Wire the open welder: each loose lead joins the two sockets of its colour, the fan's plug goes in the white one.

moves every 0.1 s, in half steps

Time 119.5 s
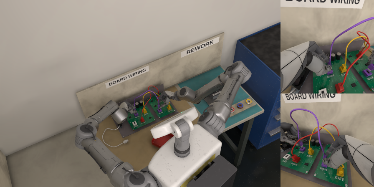C549 R486901568447582478459497591001t517539634i517564635m507549568r489547560e596814546 L443901562550582528545503411002t516462634i517437635m507452567r489454560e393817459

Rt505536482 Lt506464482
Rt505536482 Lt506464482
Rt505536482 Lt506464482
R500500496t505536482 L501500497t506464482
R500504496498500501500t505536482 L500504496t506464482
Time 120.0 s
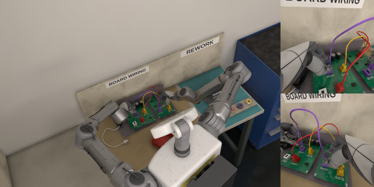C549 R486901568447582478459497591001t517539634i517564635m507549568r489547560e596814546 L443901562550582528545503411002t516462634i517437635m507452567r489454560e393817459

R500508496t505536482e503524496 L502506495501500497500t506464482
R500508496498502501500t505536482 L502508495t506464483
R502506495498502501500t505536482 L502506495499500498500t506464483
R501504497t505536482 Lt506464482
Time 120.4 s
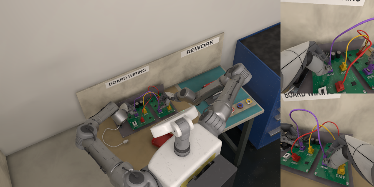C549 R486903568446581477459499591001t517539634i517564635m507549568r489547560e597817546 L443903562551582527545502411002t516462634i517437635m507452567r489454560e394818459

Rt505536482 Lt506464482
Rt505536482 Lt506464482
Rt505536482 Lt506464483
Rt505536482 Lt506464483
R500498496t505536482 L503500496t506464483
R500500496t505536482 L503504494t506464482
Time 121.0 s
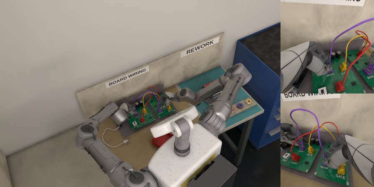C549 R486904568446581477459499591001t517539634i517564635m507549568r489547560e597818546 L443903562551582527545502411002t516462634i517437635m507452567r489454560e394818460

R500504496t505536482e497518499 L503508494t506464482
R499508498t505536482e501522497 L502508495t506464483
R501510497t505536482e499520498 L501510497t506464483
R501512497t505536482e499520498 L503516496t506464483
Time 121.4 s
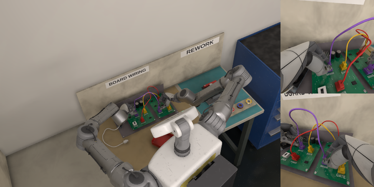C549 R486905568446581477459498591001t517539634i517564635m507549568r489547560e598820545 L443905562551581528545502411002t516462634i517437635m507452567r489454560e394820460

R498514496t505536482e499522498 L503516496t506464483
Rt505536482 Lt506464483
Rt505536482 Lt506464483
Rt505536482 L503514496t506464483
